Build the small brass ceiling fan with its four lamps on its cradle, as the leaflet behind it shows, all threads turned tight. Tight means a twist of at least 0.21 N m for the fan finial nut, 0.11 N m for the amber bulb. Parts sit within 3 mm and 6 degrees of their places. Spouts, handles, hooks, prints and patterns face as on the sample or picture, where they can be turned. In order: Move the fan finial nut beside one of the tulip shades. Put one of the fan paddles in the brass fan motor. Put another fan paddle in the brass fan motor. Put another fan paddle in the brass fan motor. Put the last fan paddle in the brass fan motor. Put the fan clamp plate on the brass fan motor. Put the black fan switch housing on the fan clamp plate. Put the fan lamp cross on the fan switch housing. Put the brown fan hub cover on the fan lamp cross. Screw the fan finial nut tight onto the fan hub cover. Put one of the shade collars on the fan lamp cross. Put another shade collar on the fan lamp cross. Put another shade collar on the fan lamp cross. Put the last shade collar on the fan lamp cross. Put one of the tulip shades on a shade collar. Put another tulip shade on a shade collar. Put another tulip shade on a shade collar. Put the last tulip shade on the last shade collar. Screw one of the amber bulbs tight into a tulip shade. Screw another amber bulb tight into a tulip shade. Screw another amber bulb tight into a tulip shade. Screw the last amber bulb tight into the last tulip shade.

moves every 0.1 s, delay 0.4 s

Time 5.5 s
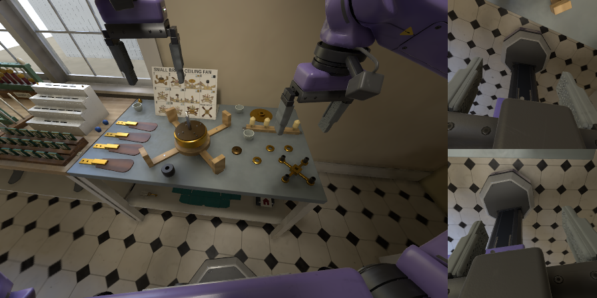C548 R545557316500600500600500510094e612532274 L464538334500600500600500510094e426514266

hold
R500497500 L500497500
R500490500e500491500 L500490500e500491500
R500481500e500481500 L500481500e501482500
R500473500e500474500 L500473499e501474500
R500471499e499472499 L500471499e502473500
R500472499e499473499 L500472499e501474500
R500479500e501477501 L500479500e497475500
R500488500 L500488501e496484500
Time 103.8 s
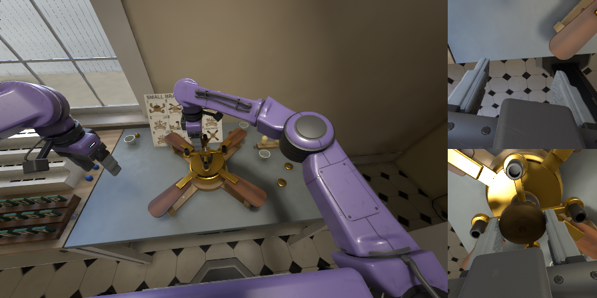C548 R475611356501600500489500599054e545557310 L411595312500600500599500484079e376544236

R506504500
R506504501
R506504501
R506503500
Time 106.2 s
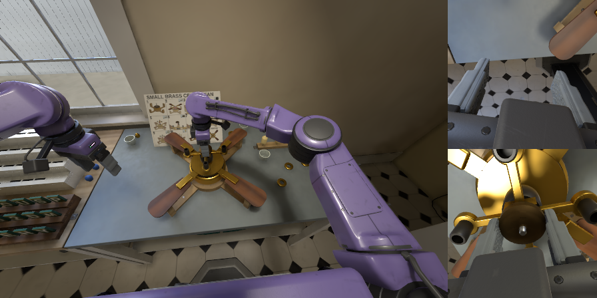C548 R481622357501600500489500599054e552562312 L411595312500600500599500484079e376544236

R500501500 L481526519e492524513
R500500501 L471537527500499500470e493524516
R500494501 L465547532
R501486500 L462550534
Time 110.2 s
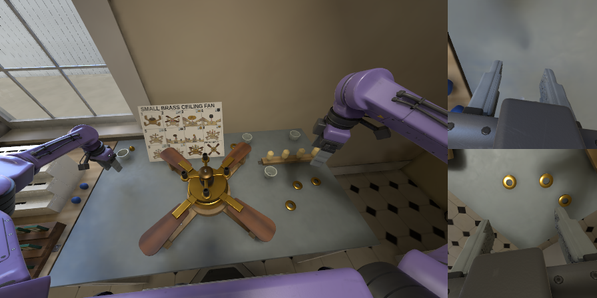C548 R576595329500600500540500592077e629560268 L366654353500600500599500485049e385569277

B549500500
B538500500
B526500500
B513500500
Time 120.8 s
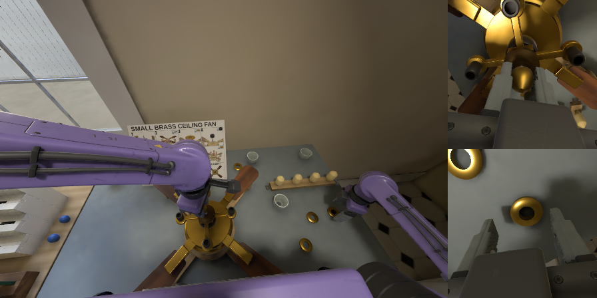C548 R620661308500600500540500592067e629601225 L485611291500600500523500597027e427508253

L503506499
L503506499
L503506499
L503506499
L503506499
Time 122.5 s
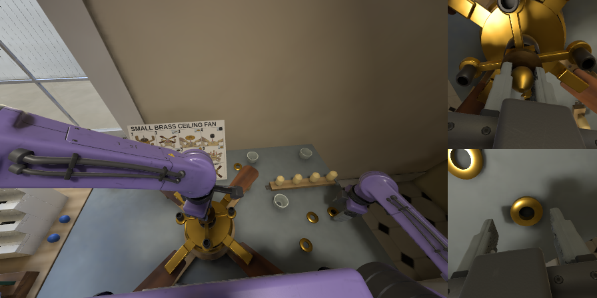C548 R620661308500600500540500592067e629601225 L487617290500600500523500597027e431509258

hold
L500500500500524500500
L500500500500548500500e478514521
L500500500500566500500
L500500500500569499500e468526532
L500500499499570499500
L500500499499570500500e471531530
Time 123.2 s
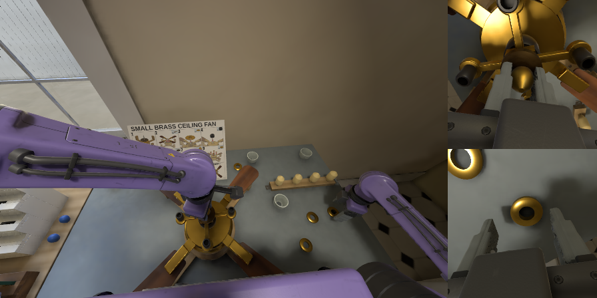C548 R620661308500600500540500592067e629601225 L487617290500600500528500596027e431509258

L500500499500570500500
L500500499500570500500e477533525
L499500499500570499500
L499500499499570500500e482533522
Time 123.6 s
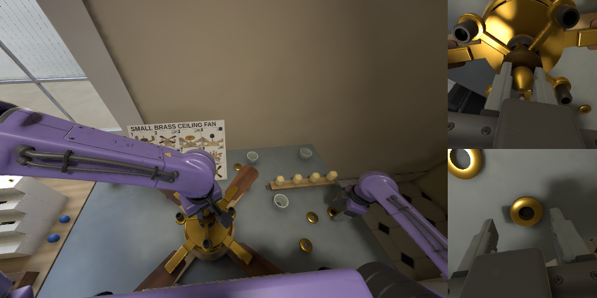C548 R620661308500600500540500592067e629601225 L487617290500600500589500545027e420517268

L499500499500570500500
L499500499500570500500e487533519
L499500499500570500500
L498500499500570500500e489534516
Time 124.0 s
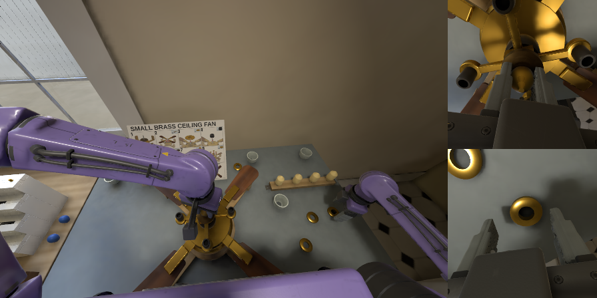C548 R620661308500600500540500592067e629601225 L488617290500600500592500462027e412528276

L498500499500570500500
L498500499500570500500e492533512
L498500499500570500500
L498500500500570500500e495532510
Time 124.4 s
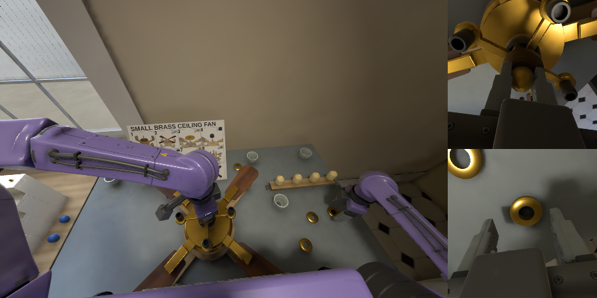C548 R620661308500600500540500592067e629601225 L488617290500600500532500405027e407539283

L498500500500570500500
L498500500500570500500e497533509
L498500500500570500500
L498500501500570500500e500534507
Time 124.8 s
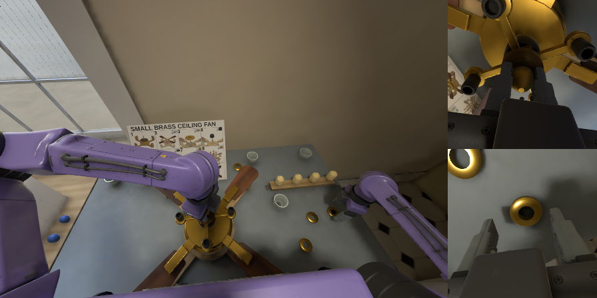C548 R620661308500600500540500592067e629601225 L488617290500600500449500414027e404550287

L498500501500570500500
L498500501500570500500e502533505
L499500501500571500500
L499500501500571499500
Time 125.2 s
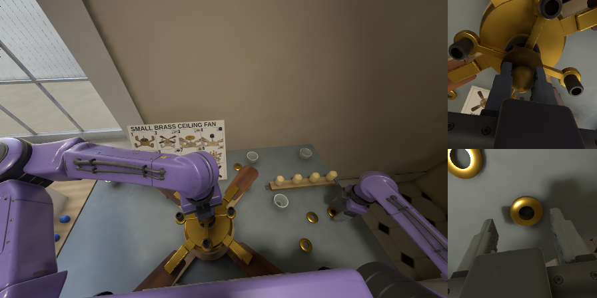C548 R620661308500600500540500592067e629601225 L487617290500600500402500482027e403561291

L499500501500570499500e504532502
L499500501500570499500
L499500501500570500500e508534501
L499500501500570500500
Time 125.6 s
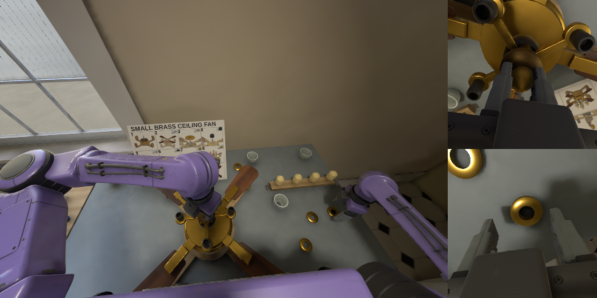C548 R620661308500600500540500592067e629601225 L487617290499600500415500553027e404572293

L500500500500570500500
L500500500500566500500e510529499
L500500500500546500500
L500500500499523499500
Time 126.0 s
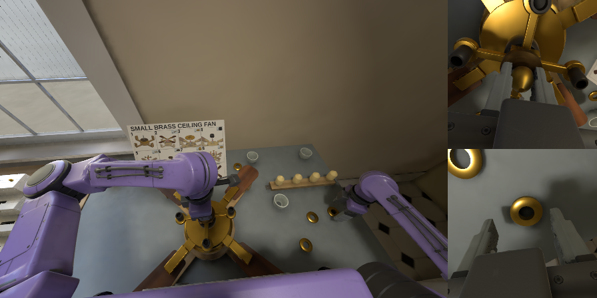C548 R620661308500600500540500592067e629601225 L487617290500600500496500600027e405582293

hold
hold
L499500500500500500500
L499500500500500500513
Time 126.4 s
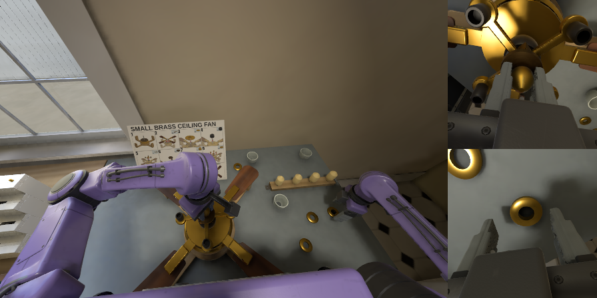C548 R620661308500600500540500592067e629601225 L487617290499600500568500574027e409592293

L500501499500497500500
L500501499500491500500
L500501499500472500500
L500500499500452501500
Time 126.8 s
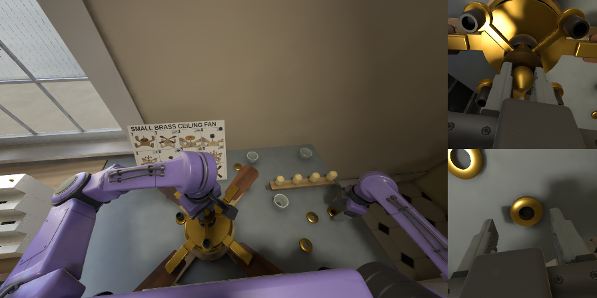C548 R620661308500600500540500592067e629601225 L487617291500600500572500570027e409594293

L500499500500437500500e491471501
L500499500500433500500
L500499500500432500500e493472500
L500500500500432500500
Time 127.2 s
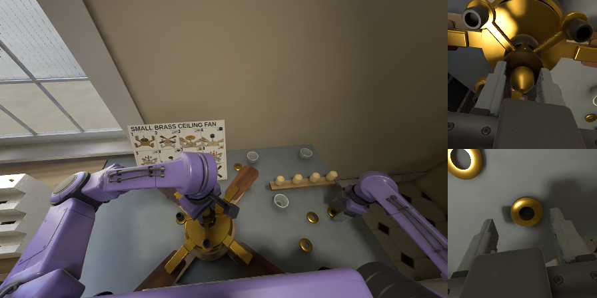C548 R620661308500600500540500592067e629601225 L488618290500600500563500577040e409592293

L500500500500432500500
L500500500500432500500e495470497
L500499500500432500500
L500499500500432500500e497472496
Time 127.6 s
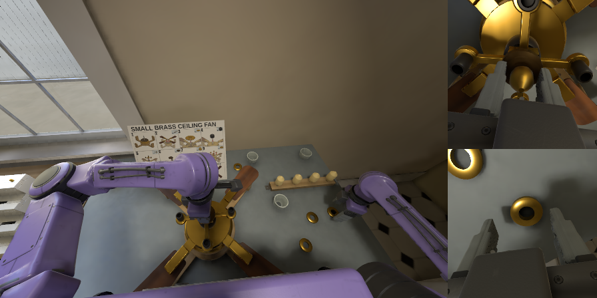C548 R620661308500600500540500592067e629601225 L487618290500600500490500599040e406582293

L500499500500432500500
L499500499500432500500e499472494
L499500500500432500500
L499500500500432500500e502473493
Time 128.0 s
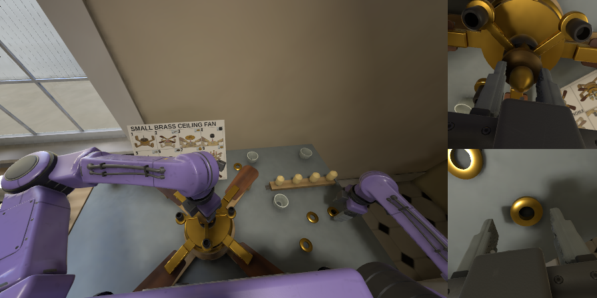C548 R620660308500600500540500592067e629601225 L487618290500600500419500559040e404571292

L500499500500432500500
L500500500500432500500e503472492
L500500500500432500500
L500500499500432500500e505472490
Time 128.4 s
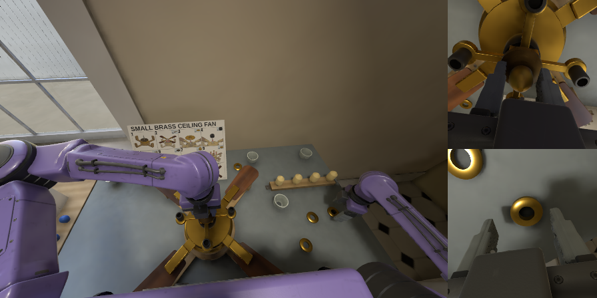C548 R620661308500600500540500592067e629601225 L487618290500600500402500480040e404560290

L500499499500432500500
L500499499500432500500e507472488
L500499500500431500500
L500500500500431500500e510471486
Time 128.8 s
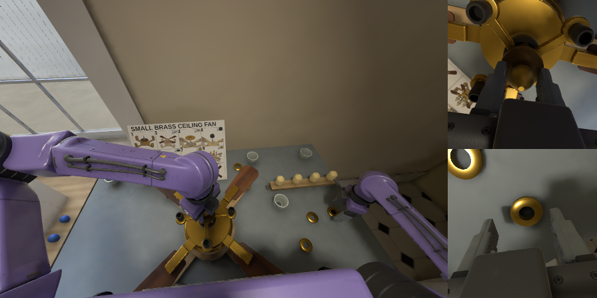C548 R620661308500600500540500592067e629601225 L487618290500600500449500414040e404550287

L500500500500432500500
L500500500500432500500e513471483
L500500500500432500500
L500500500500432500500e516472480
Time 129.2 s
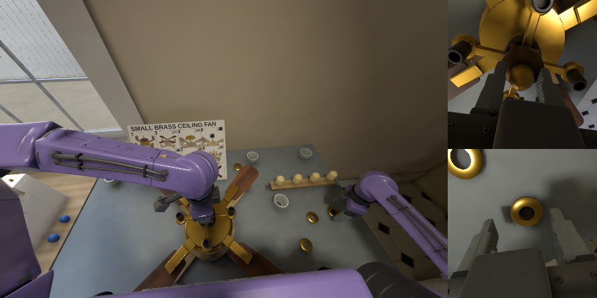C548 R620661308500600500540500592067e629601225 L487618290500600500529500404040e407539283

L500499500500432500500
L500499500500432500500e520472477
L500499500500432500500
L500500500500432499500e525474474
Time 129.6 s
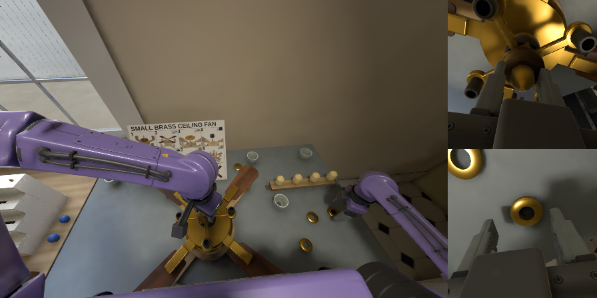C548 R620661308500600500540500592067e629601225 L487618290499600500591501458040e412528277

L500500500500432500500e527476473
L500500500500435500500
L500500500500449500500
L500500500501466500460e515490485
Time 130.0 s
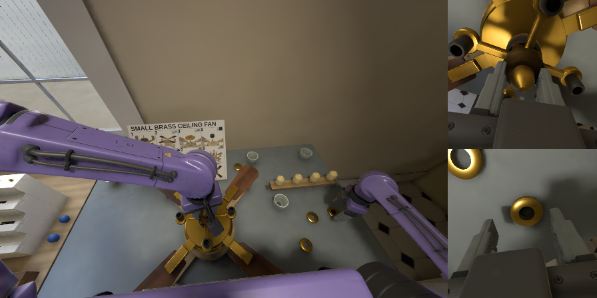C548 R620660308500600500540500592067e629601225 L487617290499600500592501539040e420518269

L500500500500483500500
L499500500500493500500
hold
hold
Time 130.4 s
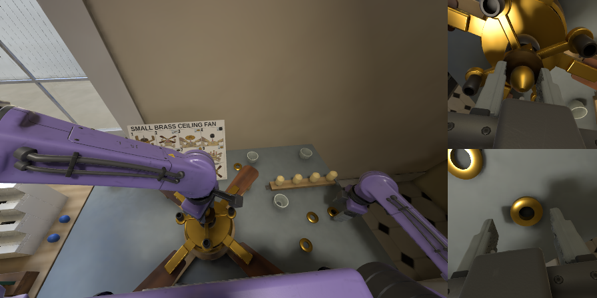C548 R620661308500600500540500592067e629601225 L488617290500600500538500593040e430510260

hold
L499500500500524500500
L499500499500548500500e477514520
L499500499500567500500
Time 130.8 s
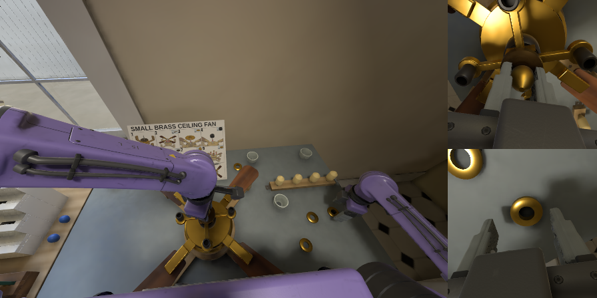C548 R620661308500600500540500592067e629601225 L488618290500600500523500597027e431509258

L499500499500570500500e468526530
L499500499500571500500
L499500499499570500500e471531530
L499500499499570500500
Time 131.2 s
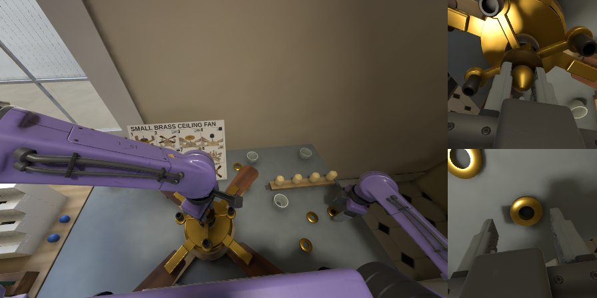C548 R620661308500600500540500592067e629601225 L487617290499600500554500584028e428511261

L499500499499570500500e476533526
L499500500500571500500
L499500500500570500500e481533521
L499500500500570500500
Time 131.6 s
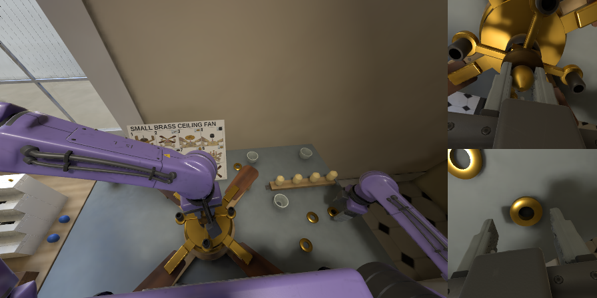C548 R620661308500600500540500592067e629601225 L487617290499600500599500514028e418520270

L499500500499570500500e485533518
L499500500499570500500
L499500500500570500500e489533515
L499500500500570500500
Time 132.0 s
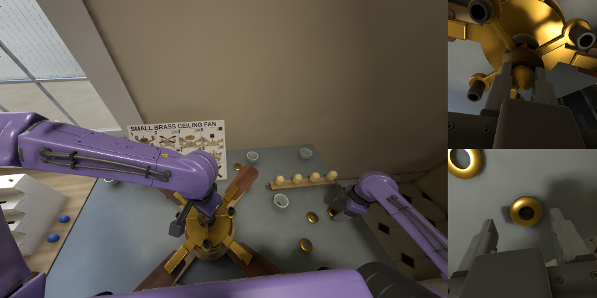C548 R620661308500600500540500592067e629601225 L487618290499600501576501435027e411531279

L499500500500570500500e493533513
L499500500500570500500
L499500500500570500500e494533510
L499500499499570500500
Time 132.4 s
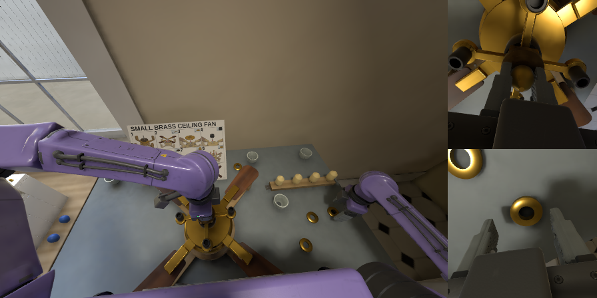C548 R620661308500600500540500592067e629601225 L487618290500600500500500400027e406542284

L499500499500570500500e497532508
L499500499500570500500
L499500499500570500500e499531507
L499500499500570500500
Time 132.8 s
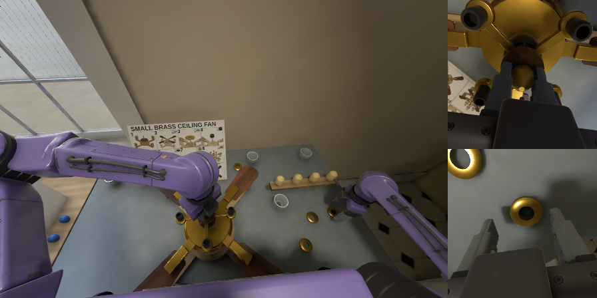C548 R620661308500600500540500592067e629601225 L487618290500600501424500434027e404553288

L499500499500570500500e501532505
L499500499499570500500
Re499502500 L499500499499570500500e504534504
L499500500499570500500
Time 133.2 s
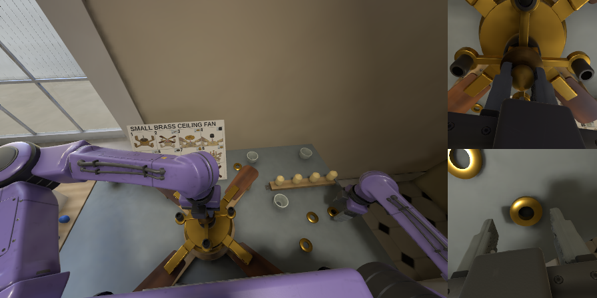C548 R620661308500600500540500592067e629601225 L487618290500600500401499514027e403563291

L499500500500570499500e505535501
L499500500500570499500
L499500500500570500500e507533500
L499500500500570500500
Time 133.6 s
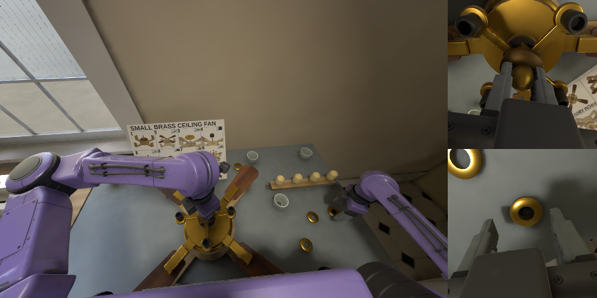C548 R620660308500600500540500592067e629601225 L487617290499600500446499584027e404574293

L499500500500566500500
L499500500500546500500
L499500500500524500500
hold
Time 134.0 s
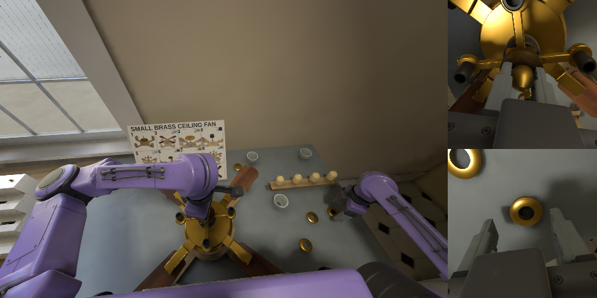C548 R620661308500600500540500592067e628602225 L487618290500600500528500596027e406585293

hold
hold
L499500500500496500513
L499500500500490500500
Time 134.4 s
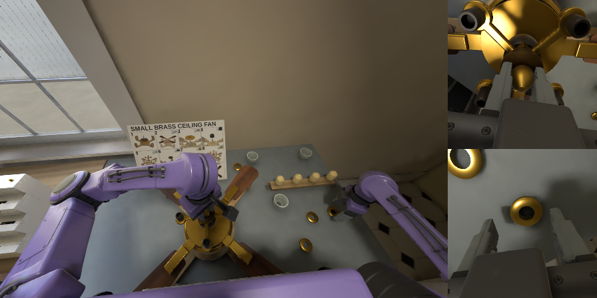C548 R620661308500600500540500592067e629602225 L487618290500600500572500569027e409592293

L499500499500471500500e496490501
L500500499500451500500
L500500499500437500500e493476501
L500500500500432499500
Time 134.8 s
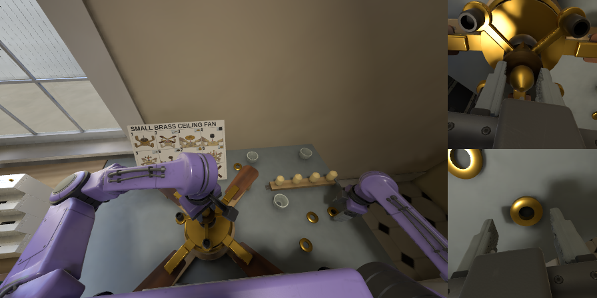C548 R620661308500600500540500592067e629602225 L487618290500600501571500570040e409592293

L500500500500432499500
L500500500500432499500e491469498
Re501497500 L500499500500432500500e494470498
L500499500499432500500
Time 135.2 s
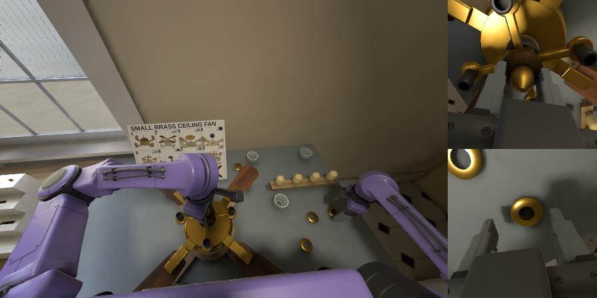C548 R620660308500600500540500592067e629602225 L487618290499600501521500598040e407587294

L500500500500432500500e496472497
L500499500500432500500
L500500500500432500500e497471495
L499499500500432500500
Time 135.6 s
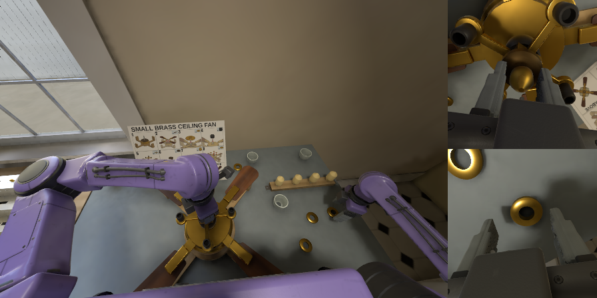C548 R620661308500600500540500592067e629602225 L488618290500600501442499581040e405577293

L500500500500432500500e499472494
L500499500500432500500
L500500500500432500500e501473493
L499500500500432500500
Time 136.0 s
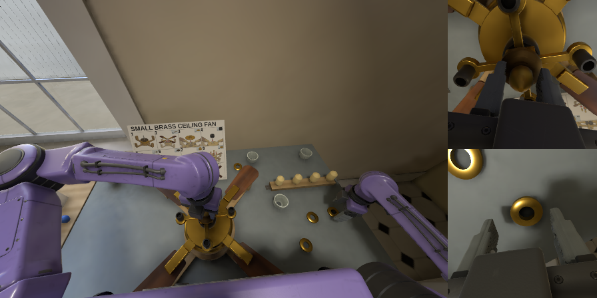C548 R620660308500600500540500592067e629601225 L487618290500600500401500511040e404565292

L499500499500432500500e503473491
L500500499500432500500
L500499500500432500500e506472489
L500499500500432500500
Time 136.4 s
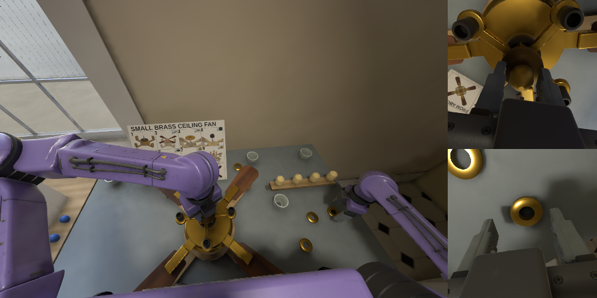C548 R620661308500600500540500592067e629601225 L487618290500600500425500434040e404555289

L500499500500432500500e508472487
L500500500500432500500
L500500500500432500500e511471485
L500500500500431500500
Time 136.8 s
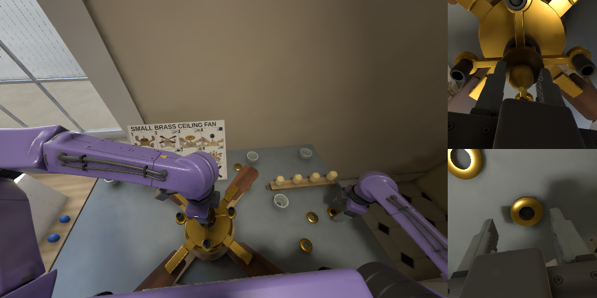C548 R620661308500600500540500592067e629601225 L487618290500600500498500400040e406545286

L500500500500432500500e514471482
L500500500500432500500
L500499500500432500500e517472479
L500499500500432500500
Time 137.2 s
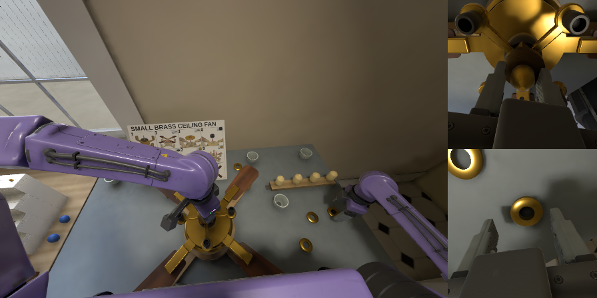C548 R620661308500600500540500592067e629601225 L487618290499600500573501432040e409534281

L500500499500432500500e522473476
L500500500500432500500
L500500499500432500500e527476473
L500499500501435500500
